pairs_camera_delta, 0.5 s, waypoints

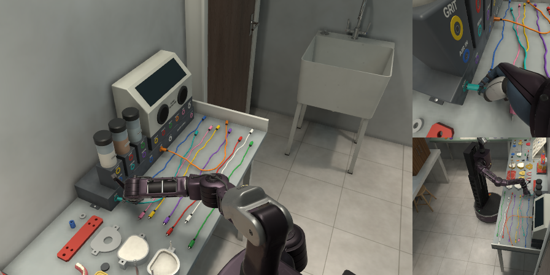R -308 234 1270, -64 58 50, 44 -25 86, 0, tips 9 41 101, 12 56 106, 6 38 53, -9 36 47, -18 35 43. Base. Camera 1012, 0 -79 -62

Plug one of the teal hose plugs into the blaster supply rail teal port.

position x=-21 y=+0 z=-9 rotation rx=+0.2 ry=-2.1 rz=+0.2 thumb thumb_x=+7 thumb_y=+19 thumb_z=-11 index index_x=+7 index_y=-35 index_z=-17 middle middle_x=+0 middle_y=+0 middle_z=+0 ring ring_x=+0 ring_y=+0 ring_z=+0 little little_x=+1 little_y=-1 little_z=+1 | base forward=+0 left=+0 turn_left=+0.0
